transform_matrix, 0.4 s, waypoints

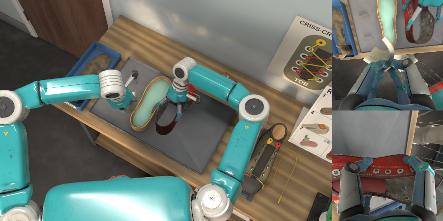R 458 -195 138, -31 21 -93, -14 95 27, 93, tips 0 -50 124, 52 0 123, 0 56 124, -62 0 125. L 424 -18 292, 17 -8 -98, 6 -99 9, 12, tips 0 12 122, 5 0 123, 0 -14 122, -6 0 123. Base. Camera -88 -116 1343, 41 -4 -91, -8 -100 1
right matrix: -0.939 -0.143 -0.311 0.458 -0.216 0.953 0.213 -0.195 0.266 0.267 -0.926 0.138; gripper: 0.093; thumb: 0.000 -0.050 0.124; index: 0.052 0.000 0.123; middle: 0.000 0.056 0.124; ring: -0.062 0.000 0.125
left matrix: 0.983 0.059 0.172 0.424 0.074 -0.994 -0.084 -0.018 0.166 0.095 -0.982 0.292; gripper: 0.012; thumb: 0.000 0.012 0.122; index: 0.005 0.000 0.123; middle: 0.000 -0.014 0.122; ring: -0.006 0.000 0.123
base: 0.000 0.000 0.000

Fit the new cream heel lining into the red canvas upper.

right matrix: -0.941 -0.143 -0.305 0.493 -0.214 0.953 0.213 -0.138 0.260 0.266 -0.928 0.115; gripper: 0.078; thumb: 0.000 -0.025 0.120; index: 0.007 0.000 0.111; middle: 0.000 0.009 0.115; ring: -0.014 0.000 0.119
left matrix: 0.959 -0.219 0.178 0.424 -0.200 -0.973 -0.119 -0.017 0.199 0.078 -0.977 0.293; gripper: 0.000; thumb: 0.001 -0.002 0.113; index: -0.018 0.000 0.107; middle: 0.003 0.006 0.110; ring: 0.014 0.000 0.109
